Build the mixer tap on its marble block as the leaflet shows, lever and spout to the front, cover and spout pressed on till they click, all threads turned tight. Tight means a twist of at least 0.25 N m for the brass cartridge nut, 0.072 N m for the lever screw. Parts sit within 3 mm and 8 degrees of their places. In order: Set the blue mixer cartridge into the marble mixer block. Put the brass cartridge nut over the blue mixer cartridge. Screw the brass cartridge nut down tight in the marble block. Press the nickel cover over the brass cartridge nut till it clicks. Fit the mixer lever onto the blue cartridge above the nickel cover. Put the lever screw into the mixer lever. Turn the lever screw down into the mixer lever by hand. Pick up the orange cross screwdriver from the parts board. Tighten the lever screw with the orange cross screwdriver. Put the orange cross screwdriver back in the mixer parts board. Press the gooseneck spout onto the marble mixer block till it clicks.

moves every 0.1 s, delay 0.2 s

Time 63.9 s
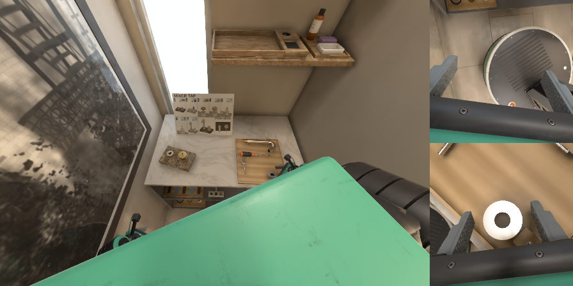C555 R586712346456582538565500576074e603640236 L432701266524592531594486468110e465643170 E477554

R499511499
R499503499500500500471
hold
hold
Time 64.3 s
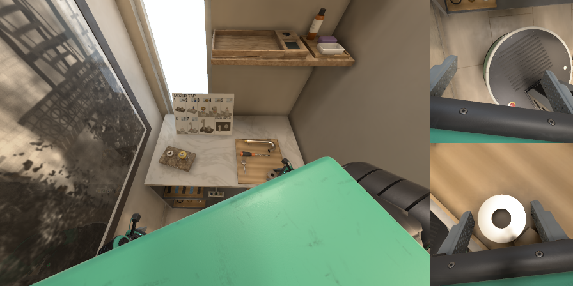C555 R586718346456582538565500576058e601642237 L432701266524592531594486468110e465643169 E477554

hold
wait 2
R498481500500499500500e509494496
R494464501500498500500
R477460504500497500500
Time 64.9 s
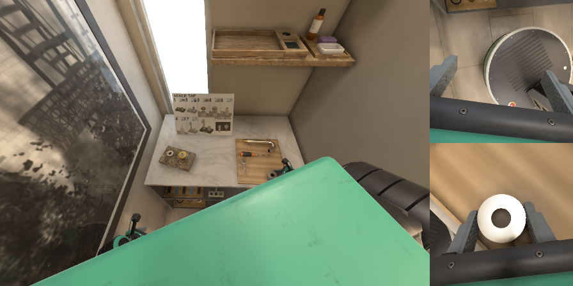C555 R585717346456582538565500576057e602641237 L432701266524592531594486468110e465643169 E477554

R459465507500496500500
R447475510500495500500
R442486511500495500500
R438489511501495500500
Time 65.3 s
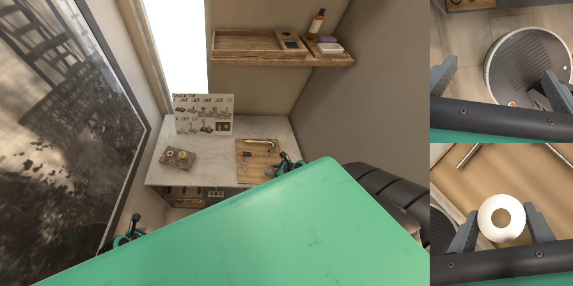C555 R570700349455582535561500580057e602641238 L432701267524592531594486468110e465643170 E477554

R439489511501495501500
R440489511500495501500
R439489511500495500500
R440490511500495500500e473512524
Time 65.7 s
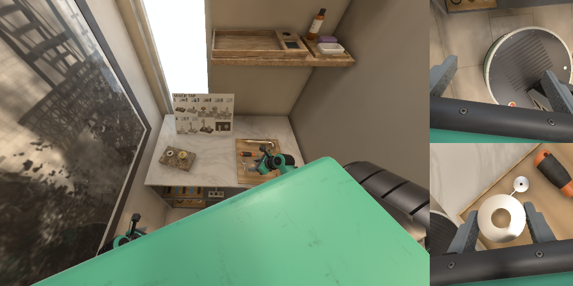C555 R543696354452582531554500584057e591648246 L432701266524592531594486468110e465643169 E477554

R439490510500495500500e472511526
R440490510500495500500e469510526
R440489510500495500500e466508526
R441489510500495500500e465506526
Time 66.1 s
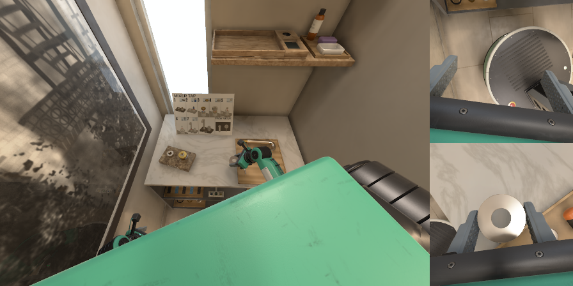C555 R516692359450582528548500588057e578653257 L432701266524592531594486468110e466643169 E477554

R440489511500496500500e463504527
R440489511500496501500e462502527
R441489510501495501500e462500527
R441489510501495500500e462497527
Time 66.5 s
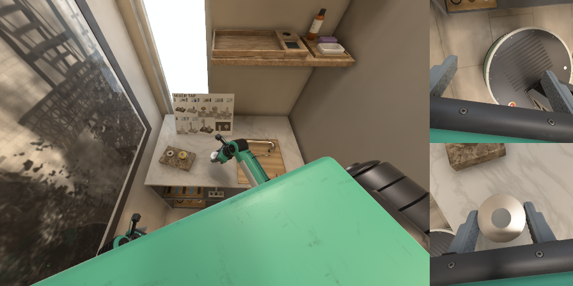C555 R489687364448582524542500591057e561655269 L432701266524592531594486468110e466643169 E477554

R441489510500495500500
R443490510500495500500
R446494509500495500500
R456504507501496500500
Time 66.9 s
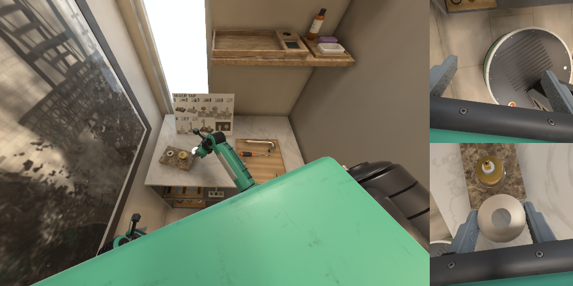C555 R463683369446582520534500594057e543653281 L432701266524592531594486468110e466643169 E477554

R469513505501497501500
R484514502500498501500
R496510500
hold
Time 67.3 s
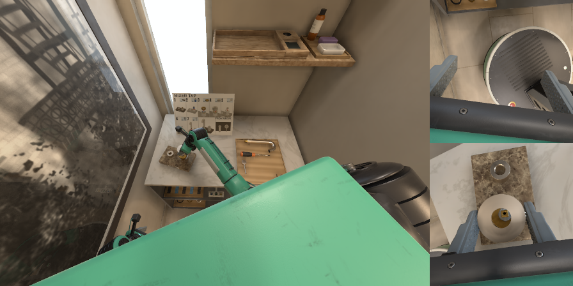C555 R448687371445582517529500596057e534649287 L432701266524592531594486468110e466642169 E477554

R501500499
hold
hold
hold
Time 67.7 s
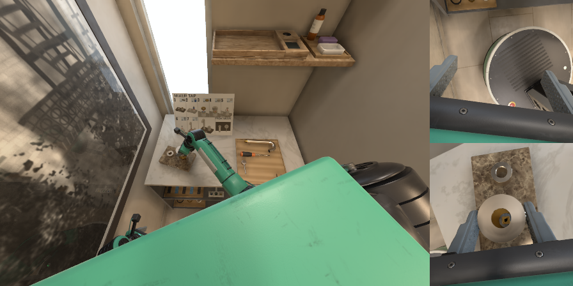C555 R447689371445582517529500596057e533649287 L432701266524592531594486468110e466642169 E477554

hold
R502499499e504501502
R502499498
hold
hold
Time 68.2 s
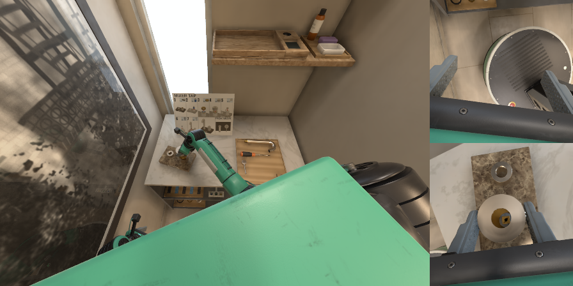C555 R448689371445582517529500596057e534649287 L432701266524592531594486468110e466643169 E477554

hold
R502506501
R503513503
R502516502
R501516500
